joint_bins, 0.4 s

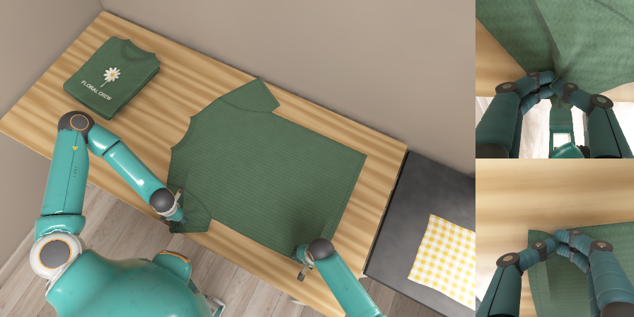R joints 73 85 -76 120 81 -68 -36, 390 -320 816, 0 -1 -100, -1 100 -1, 0, tips 0 -5 141, 12 7 144, -12 8 144. L joints 102 58 -105 137 -109 64 15, 297 140 816, 0 0 -100, 1 -100 0, 0, tips 0 5 140, 12 -8 144, -12 -8 143. Torso joints 453. Base. Camera 184 -170 1958, 34 19 -92, 49 -87 0

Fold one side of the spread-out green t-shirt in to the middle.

134 128 121 128 128 130 130 0 128 134 125 128 122 126 128 122 126 128 128 128 128 128 128 128 0 128 123 125 128 132 126 128 133 126 128 128 128 128
